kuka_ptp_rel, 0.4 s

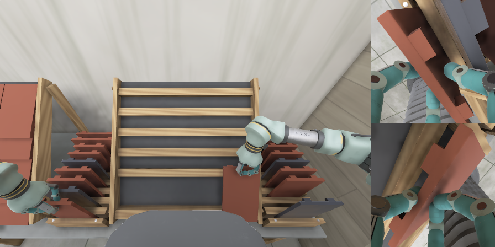R joints 78 53 -93 117 -128 102 33, 398 -251 990, -11 1 -99, -99 0 11, 8, tips 0 -20 149, 7 5 142, -2 6 145. L joints 101 98 -124 116 -126 83 -4, 271 520 962, 0 0 -100, 100 0 0, 30, tips 0 23 147, 20 -11 147, -20 -11 146. Torso joints 499. Base. Head 0 42. Camera 108 1 1541, 74 0 -67, 0 -100 0

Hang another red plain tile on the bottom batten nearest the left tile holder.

R: PTP_REL {A1 -2.41, A2 -0.44, A3 0.05, A4 -1.12, A5 -4.23, A6 -3.99, A7 2.12}
R: GRIP(24.5)
R: SET_middle({middle_x -0.3, middle_y 0.5, middle_z 1.0})
L: GRIP(30.0)
